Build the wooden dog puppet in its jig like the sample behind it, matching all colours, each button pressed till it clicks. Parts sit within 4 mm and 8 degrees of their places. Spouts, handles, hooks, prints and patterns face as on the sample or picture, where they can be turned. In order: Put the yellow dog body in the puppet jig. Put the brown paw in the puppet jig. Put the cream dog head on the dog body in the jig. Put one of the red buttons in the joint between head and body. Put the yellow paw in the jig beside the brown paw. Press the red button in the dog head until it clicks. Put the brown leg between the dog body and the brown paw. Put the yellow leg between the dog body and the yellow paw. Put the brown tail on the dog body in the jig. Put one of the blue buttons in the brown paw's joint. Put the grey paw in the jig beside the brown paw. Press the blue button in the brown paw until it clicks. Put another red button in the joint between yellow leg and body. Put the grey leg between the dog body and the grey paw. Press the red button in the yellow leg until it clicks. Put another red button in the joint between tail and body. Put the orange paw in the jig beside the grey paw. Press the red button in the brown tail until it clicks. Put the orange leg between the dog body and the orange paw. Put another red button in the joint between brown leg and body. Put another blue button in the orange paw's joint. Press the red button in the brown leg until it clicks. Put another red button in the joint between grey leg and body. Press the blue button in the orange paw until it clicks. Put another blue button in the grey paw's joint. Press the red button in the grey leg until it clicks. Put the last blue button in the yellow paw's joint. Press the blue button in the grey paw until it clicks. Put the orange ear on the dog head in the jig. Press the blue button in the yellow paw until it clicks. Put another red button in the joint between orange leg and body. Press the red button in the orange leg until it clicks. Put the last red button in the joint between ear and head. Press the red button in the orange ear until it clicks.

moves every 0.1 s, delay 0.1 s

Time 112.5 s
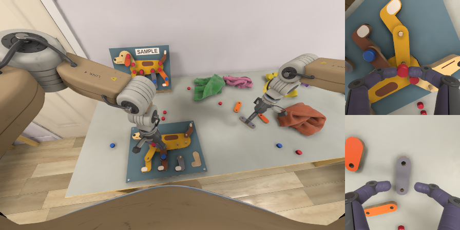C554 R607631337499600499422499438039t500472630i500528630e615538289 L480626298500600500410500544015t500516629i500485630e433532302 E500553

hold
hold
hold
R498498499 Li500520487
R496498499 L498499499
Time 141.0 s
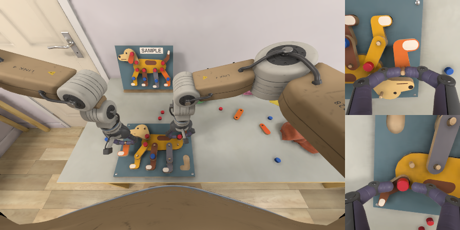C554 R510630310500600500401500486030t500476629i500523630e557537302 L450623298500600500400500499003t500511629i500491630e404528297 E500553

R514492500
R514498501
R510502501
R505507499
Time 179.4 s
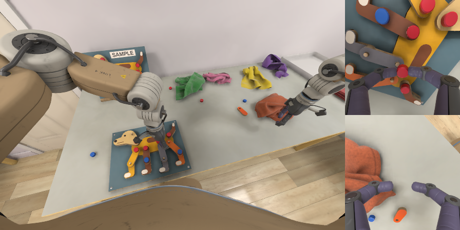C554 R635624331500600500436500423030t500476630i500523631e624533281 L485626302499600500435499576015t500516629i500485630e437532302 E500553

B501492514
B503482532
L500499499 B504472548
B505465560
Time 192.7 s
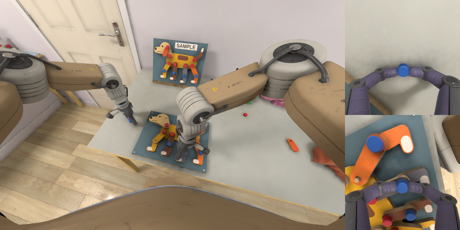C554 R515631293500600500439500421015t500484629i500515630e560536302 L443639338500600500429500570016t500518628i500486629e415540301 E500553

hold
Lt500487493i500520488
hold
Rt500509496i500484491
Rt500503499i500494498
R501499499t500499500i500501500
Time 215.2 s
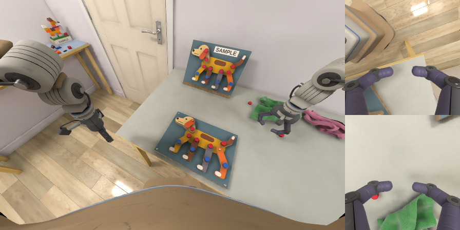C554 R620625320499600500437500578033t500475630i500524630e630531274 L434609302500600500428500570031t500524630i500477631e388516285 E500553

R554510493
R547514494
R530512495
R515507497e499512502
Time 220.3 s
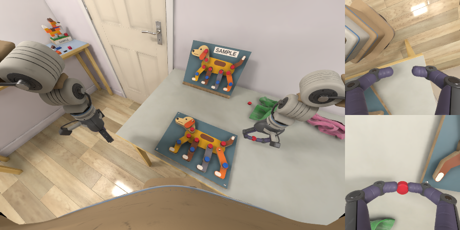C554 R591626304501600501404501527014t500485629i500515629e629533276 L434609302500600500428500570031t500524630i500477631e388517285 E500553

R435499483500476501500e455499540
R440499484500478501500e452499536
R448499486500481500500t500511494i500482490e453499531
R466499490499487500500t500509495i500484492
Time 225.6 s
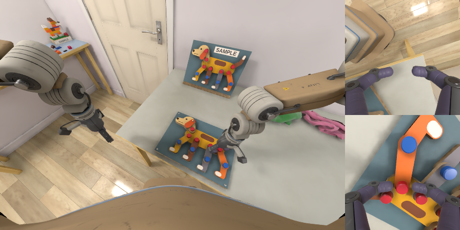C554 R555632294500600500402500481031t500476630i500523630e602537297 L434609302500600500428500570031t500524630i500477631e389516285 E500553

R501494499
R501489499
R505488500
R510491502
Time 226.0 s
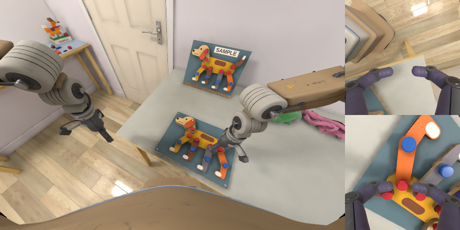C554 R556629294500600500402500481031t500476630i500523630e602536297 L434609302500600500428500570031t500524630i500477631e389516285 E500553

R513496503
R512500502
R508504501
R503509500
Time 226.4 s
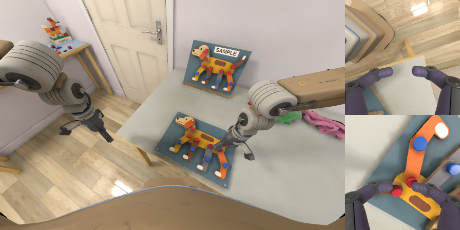C554 R560628295500600500402500481031t500476630i500523630e607534295 L434609302500600500428500570031t500524630i500477631e388516285 E500553

R501511499
R501512499i500501503
R502512499500501499500
R503511499i500503508
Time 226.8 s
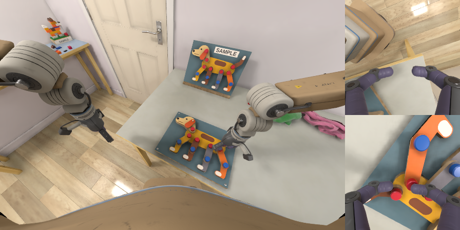C554 R560631296499600500402499481028t500476630i500521624e608536295 L434609302500600500428500570031t500524630i500477631e389517286 E500553

R504510500i500504510
Ri500505511
Ri500506512
Ri500507513
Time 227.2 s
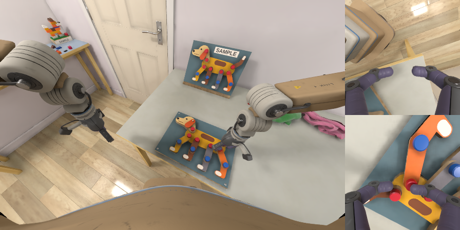C554 R560631296498600500402498481027t500476630i500520623e609537295 L434609302500600500428500570031t500524630i500477631e389517286 E500553

Ri500508514
R505509500i500509515
R506503500i500510516
R507496500e497492502
R506491500i500509512
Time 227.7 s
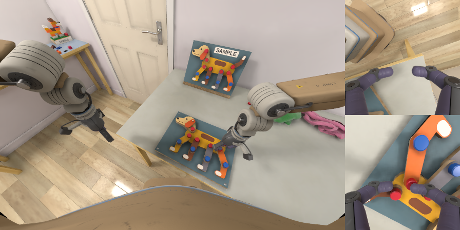C554 R560630296498600500402498481028t500476630i500521627e609536294 L434609302500600500428500570031t500524630i500477631e389517286 E500553

R504489499
R505491500
R508494501i500501499
R523496505i500495493
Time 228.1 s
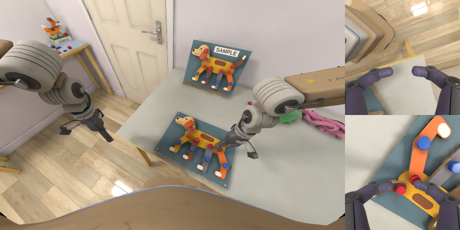C554 R562626296500600500402500482036t500476630i500529639e609532293 L434609302500600500428500570031t500524630i500477631e388516285 E500553

R541497510i500494492
R557497514
R564498516500501499500
R567498517e532500464
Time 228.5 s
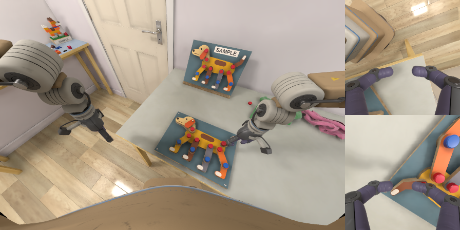C554 R577625300500600500402500482031t500476630i500523632e622531284 L434609302500600500428500570031t500524630i500477631e388516285 E500553

R568497518e526500467
R567498518e518500474
R566498517501501499500e513500480
R568498518e507501488
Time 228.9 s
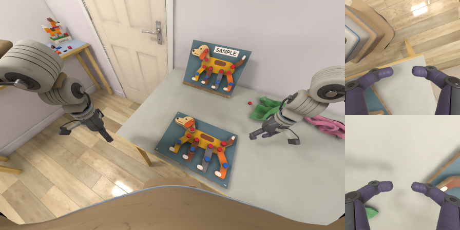C554 R604625308500600500402500483030t500476630i500523631e633532270 L434609302500600500428500570031t500524630i500477631e388516285 E500553

R568498518e503501496
R566499518500500499500e496501508
R566498518500501499500e489502518
R562498518
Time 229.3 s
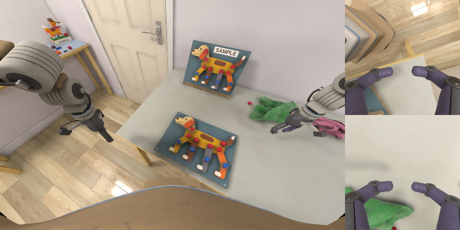C554 R632625315499600500401499484030t500476630i500523631e635532267 L434609302500600500428500570031t500524630i500477631e388516285 E500553

R555498515
R538498511
R521498508
R508498504
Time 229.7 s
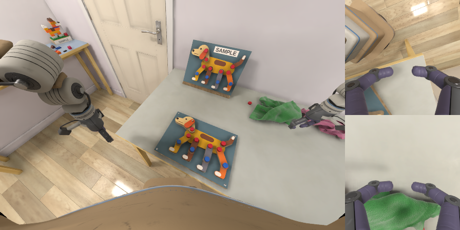C554 R654625321499600499401499485030t500476630i500523631e627535277 L433609302500600500428500570031t500524630i500477631e388516285 E500553

hold
hold
hold
hold
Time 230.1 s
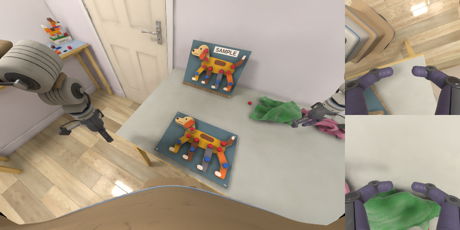C554 R657625322500600500401500484030t500476630i500523631e625537280 L434609302500600500428500570031t500524630i500477631e388516285 E500553

hold
R496497499
hold
hold
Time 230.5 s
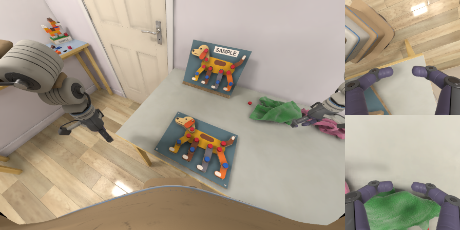C554 R657624323500600500401500484030t500476630i500523631e625537280 L434609302500600500428500570031t500524630i500477631e388516285 E500553

R498498498
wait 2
B500498506
B501495519
B502490537
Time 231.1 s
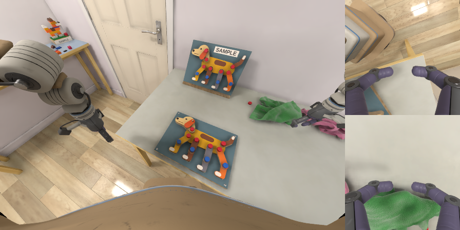C554 R656624323500600500401500484030t500476630i500523631e626536280 L434609302500600500428500570031t500524630i500477631e388516285 E500553

B502486552
B503483563
B503482570
B503482569
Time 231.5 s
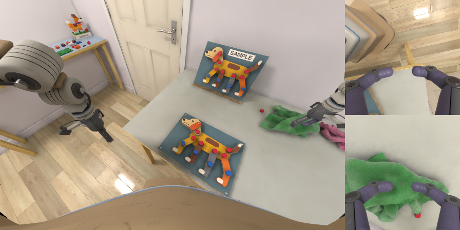C554 R656624323500600500401500484030t500476630i500523631e625537280 L434609302500600500428500570031t500524630i500477631e388516285 E500553

B503483563
B503486554
B502490539
B501494522
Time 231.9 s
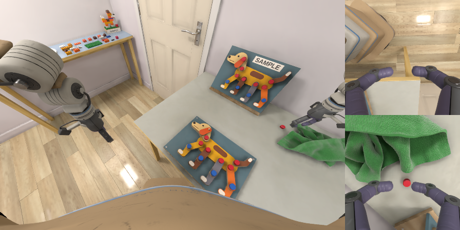C554 R656624323500600500401500484030t500476630i500523631e625536280 L433609302500600500428500570031t500524630i500477631e388516285 E500553

hold
hold
hold
hold
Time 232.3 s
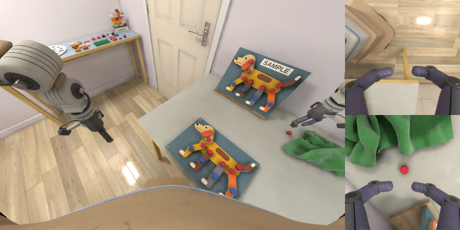C554 R656624323500600500401500484030t500476630i500523631e625536280 L433609302500600500428500570031t500524630i500477631e388516285 E500553

hold
R498500498500499500500
R498502497500498500500
R497508495500497500500
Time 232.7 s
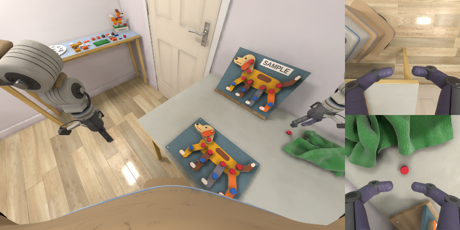C554 R656624323500600500401500484030t500476630i500523631e625537280 L434609302500600500428500570031t500524630i500477631e388516285 E500553

R497514493500496500500e502511498
R497521493501496500500e501518499
R497526495501497500500e498522502
R498524497
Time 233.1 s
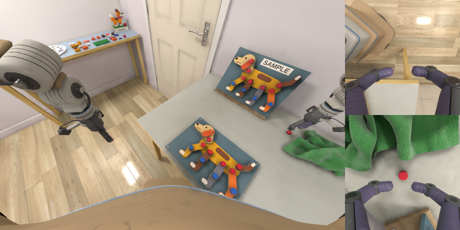C554 R656631321500600500402500479030t500476630i500523631e627541278 L434609302500600500428500570031t500524630i500477631e388516285 E500553

R498520498
R499510499
R498505499
hold
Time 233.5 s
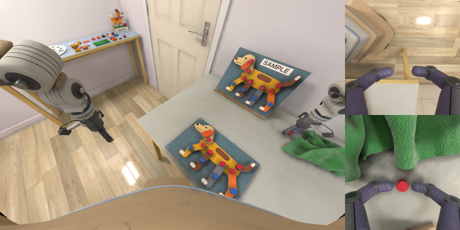C554 R656640321500600500403500478030t500476630i500523631e625547279 L434609302500600500428500570031t500524630i500477631e388516285 E500553

hold
Rt500499500
Rt500501500i500497499
Rt500504498i500492497
Rt500509496i500485493
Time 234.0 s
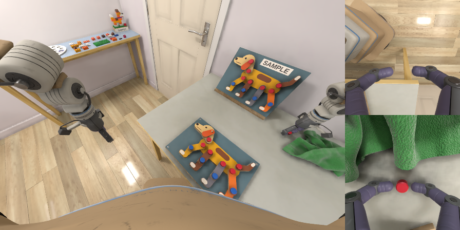C554 R656640321500600500403500478028t500476629i500521630e625547280 L434609302500600500428500570031t500524630i500477631e388516285 E500553

Rt500513494i500480489
Rt500511496i500484492
Rt500511496i500484493
Rt500512495
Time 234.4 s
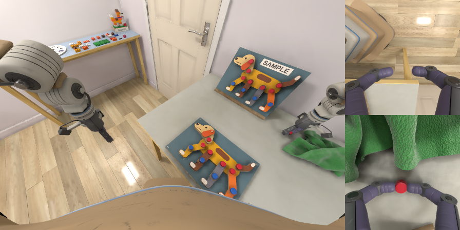C554 R655640321500600500403500478016t500481628i500514627e625547280 L434609302500600500428500570031t500524630i500477631e388516285 E500553

Rt500513494i500482490
R499498498t500513494i500481490
Ri500480489
R498497498
R496492498
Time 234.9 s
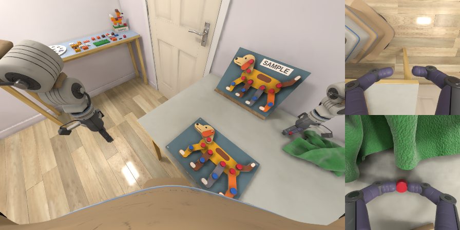C554 R656640321500600500403500478015t500483629i500514629e625547280 L434609302500600500428500570031t500524630i500477631e388516285 E500553

R492483498500499500500
R479468497500497500500
R463457497500495500500
R447463496500492500500
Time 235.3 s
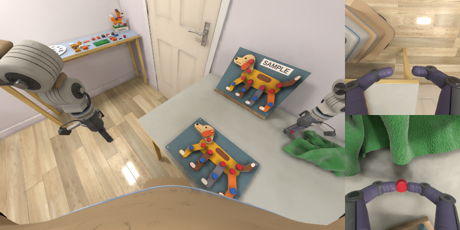C554 R652634320500600500403500476015t500482629i500514630e629542275 L433609302500600500428500570031t500524630i500477631e388516285 E500553

R436477496499491500500
R432489496499490500500e498492502 Le501501501
R432496497499491501500e492492511
R430499496499490501500e487491518
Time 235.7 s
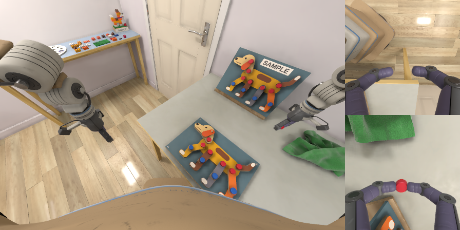C554 R629624320501600501406501465015t500482629i500514630e633535270 L434609302500600500428500570031t500524630i500477631e388516285 E500553

R432499495499491501500
R430499496500490501500
R431499496499490501500e475496530
R431499496499490501500e466492534
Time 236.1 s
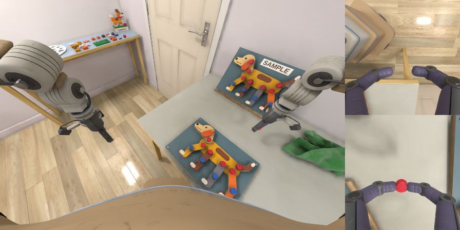C554 R601624318501600501412501452015t500482629i500514630e627533277 L434609302500600500428500570031t500524630i500477631e388516285 E500553

R432499496499491501500e461494534
R433499496500491501500
R434499496500491501500
R439499496500491501500
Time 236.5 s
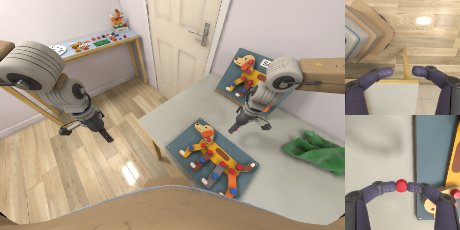C554 R573624317501600500419501441015t500482629i500514630e612531291 L434609302500600500428500570031t500524630i500477631e388517285 E500553

R447499497500492501500
R465499497500495501500
R481498498
R493499499500499500500
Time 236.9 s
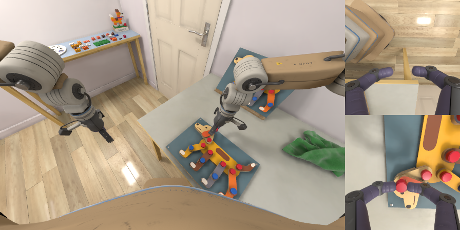C554 R552624316500600500426500432015t500482629i500514630e597532299 L434609302500600500428500570031t500524630i500477631e389517285 E500553

Ri500480487
R501499499
R501498499500500501500
hold
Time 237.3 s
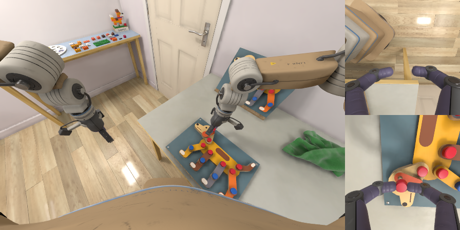C554 R550624316501600500427500432015t500482629i500514629e595532300 L434609302500600500428500570031t500524630i500477631e389517285 E500553

hold
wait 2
R502499499
R503500499
hold
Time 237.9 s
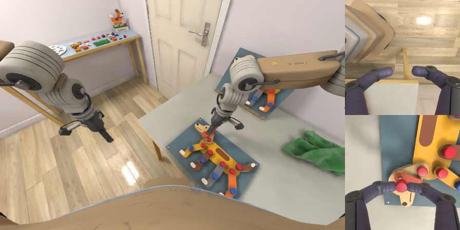C554 R550624316500600500427500432015t500482629i500514629e595532299 L434609302500600500428500570031t500524630i500477631e389517285 E500553

R501499499
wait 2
R500500499
R500502500
R500504500
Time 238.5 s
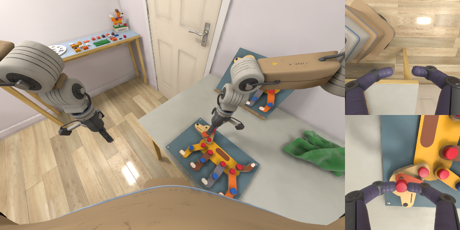C554 R550625316500600500427500432015t500482629i500514629e596532299 L434609302500600500428500570031t500524630i500477631e389517285 E500553

R500506499
R501506498
R501503499
R501500499
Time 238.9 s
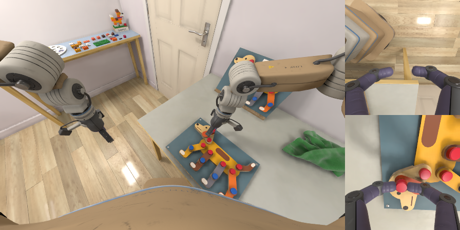C554 R550627316500600500427500432015t500482629i500514629e595534300 L434609302500600500428500570031t500524630i500477631e389517285 E500553

R500499499
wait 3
R500500499
R500501499
R501502499
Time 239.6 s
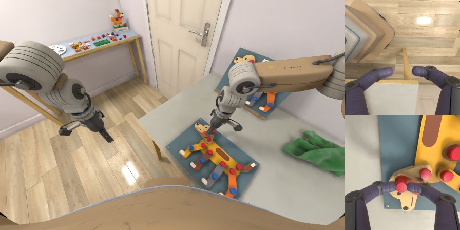C554 R550628316500600500427500432015t500482629i500514629e595535300 L434609302500600500428500570031t500524630i500477631e389517285 E500553

R501502499
R500502499e497499502
R500502499
R500501499
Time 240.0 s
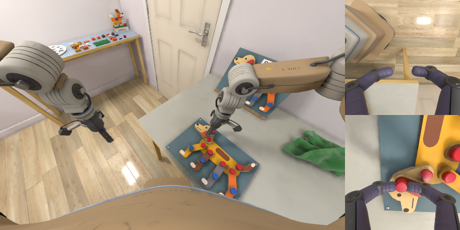C554 R550629316500600500427500432015t500482629i500514629e595535300 L434609302500600500428500570031t500524630i500477631e388517285 E500553

R500501499i500479486
hold
hold
R500499499
